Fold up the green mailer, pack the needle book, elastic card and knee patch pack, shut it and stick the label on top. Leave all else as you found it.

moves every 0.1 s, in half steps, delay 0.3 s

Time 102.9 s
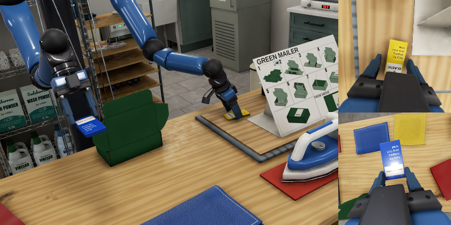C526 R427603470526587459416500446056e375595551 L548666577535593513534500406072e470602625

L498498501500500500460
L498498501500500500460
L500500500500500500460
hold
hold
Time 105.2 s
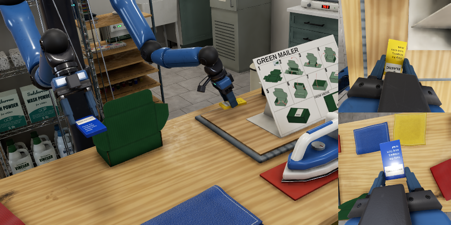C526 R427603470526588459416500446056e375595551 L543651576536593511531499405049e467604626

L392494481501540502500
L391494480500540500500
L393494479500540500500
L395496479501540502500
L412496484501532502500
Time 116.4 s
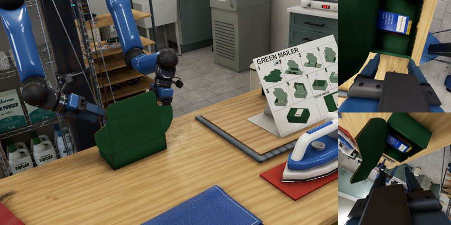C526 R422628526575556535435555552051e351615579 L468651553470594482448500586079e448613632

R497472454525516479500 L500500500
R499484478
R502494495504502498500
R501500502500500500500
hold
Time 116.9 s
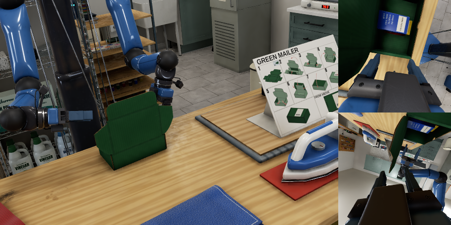C526 R421618507593521531462546580051e349611566 L468651553470594482448500585079e448613632

hold
R522504506 L501516497
R545508512 L501534497
R562512518 L502538499
R567514523 L503534501
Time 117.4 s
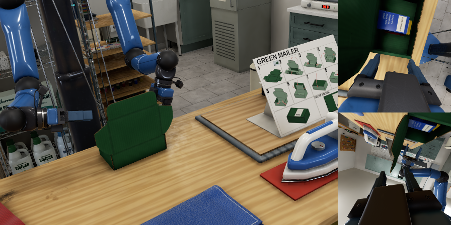C526 R423618508593521531462546580051e350611567 L468652553471594482448500585079e448613632

R561514524 L501526502
R549510519497500499500 L499518503
R529504507488498495500 L499520503
R511498496475494491500
R504494491458490486500
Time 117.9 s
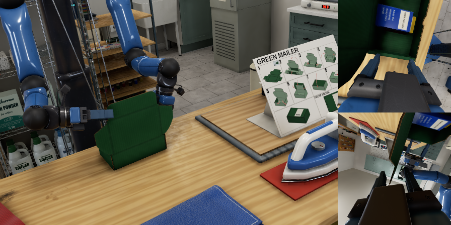C526 R439621513592521532462547580051e355611568 L469658553470593481448500585079e448613632

R504490491447488481500
R499492498441488480500
R494496506441486480500
R491502509441486480500
R490504507440486478500
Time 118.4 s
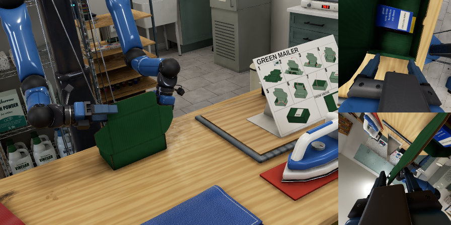C526 R440619513593521531465579550051e356611568 L469658553469593481448500585079e448613632

R490508507438486479500
R490510507439488481500
R489516508439488481500
R490522507438486479500
R492530507442486481497
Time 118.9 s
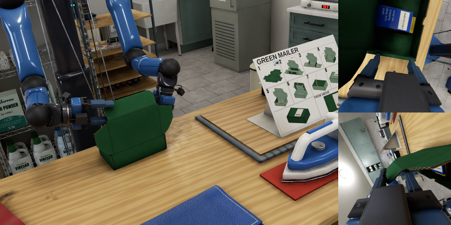C526 R437620516592521532478598500051e354612570 L469658553469593481448500585079e448613632

R491538505448490485500
R494546501465492490500
R500544496481496494500 L499520503503500496500
R502528495490498499500
hold
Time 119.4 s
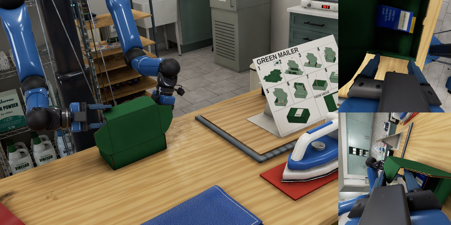C526 R435627519593520532499585448050e352614575 L469658553469593481448500585078e448613632

hold
hold
hold
hold
R482502487
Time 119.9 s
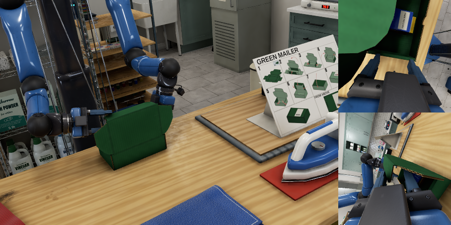C526 R434630519593520532501583444049e352614575 L469658553469593481448500585078e448613632

R459496479
R437490473
R428488468497500499500
R441496459477492496500
R463506452455486493500
R481516449438480491500
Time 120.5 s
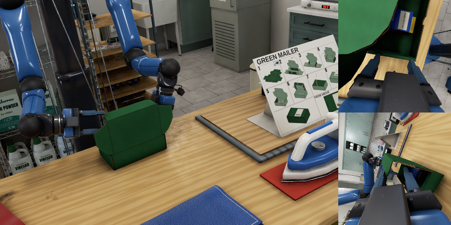C526 R426629516593521532500583444049e350614574 L469658553469593481448500585078e448613632

R494524447431478490500
R500526445427478487500
R502526444427478487500
R513530440436486491500
R528534439450496495500
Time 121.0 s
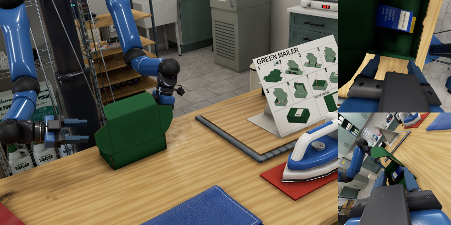C526 R416631504590528533516550415049e349609562 L469658553469593481448500585078e448613632

R546536450471504497500
R556534469490510499500
R551528502498504501500
R536518533499496503500
R508510548501492502500
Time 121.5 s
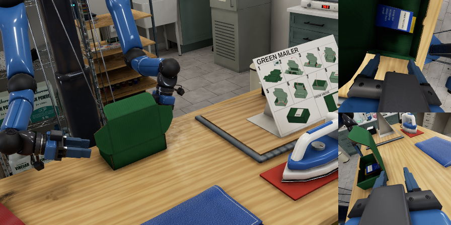C526 R422640488590537524526500404049e354601550 L469658553469593481448500585078e448613632

R484504554500488500500
R488502557500484500500
R503502560502480499500
R522504557503478501500
R539504551501480502500
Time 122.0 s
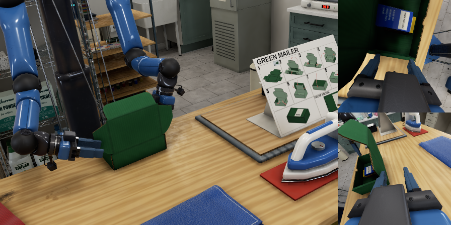C526 R426643497588538528531499405049e354605556 L469658553469593481448500585078e448613632

R553502539500482500500 L498520501
R556502528502484499500
R552502515
R541502505500498500460
R524500498500500500460
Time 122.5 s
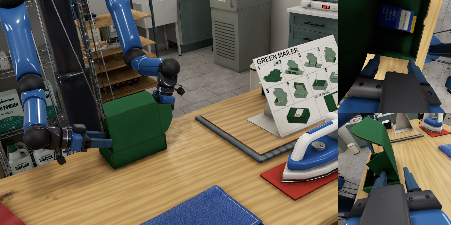C526 R433643512581538545549500413049e359605558 L469658553470593482448500585078e448613632

R511502499500500500460
R505502497500500500460
R503502496500500500472
hold
hold
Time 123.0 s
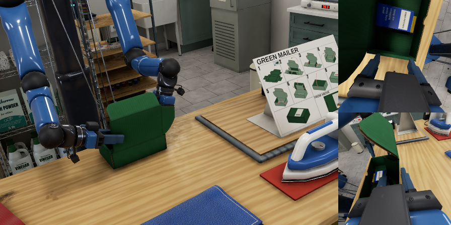C526 R440643514579537548552500414029e362604557 L469658553469593481448500585078e448613632

hold
R504502495500504500540
R504502495500506500540
R504502495500506500540
R504502495500506500540
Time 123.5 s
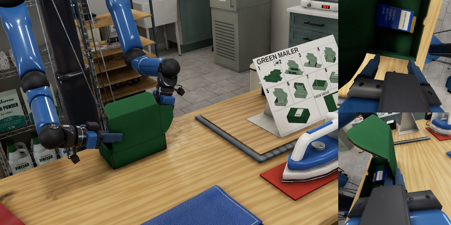C526 R440643514578537549553500415009e362603556 L469658553469593481448500586078e448613632

R504502498500504500530
hold
hold
hold
R493500492
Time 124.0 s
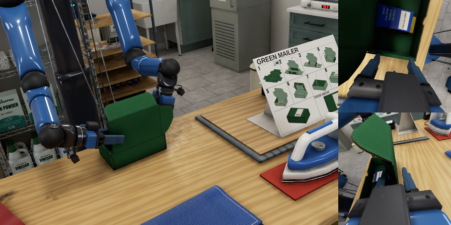C526 R440643514579537548552500414049e362604557 L469658553469593482448500586078e448613632

R479492482
R459482470
R441472459
R433480468496500509510
R432500492487500526500
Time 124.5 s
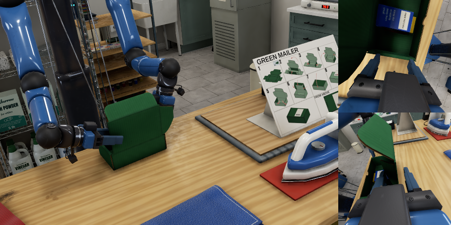C526 R438642513580537548551500414050e361604556 L469658553469593481448500586078e448613632

R436526521476500543526 L499510503
R445546546467498557500 L499490503
R468552558464498563519 L513466507495498507491
R498546558462500564500 L537444509482498526500
R516542550466500555500 L559440509473498542479
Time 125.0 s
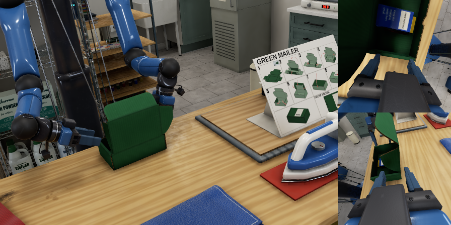C526 R419640509571556542551500414061e354607560 L469658553470593482448500586078e448613632

R519544535477498537500 L573442501465496553500
R514544517488498520500 L577448479462488555485
R506538503 L577456449459478554500
R501528497 L571470430463472545497
R497520499 L558488423473470533500
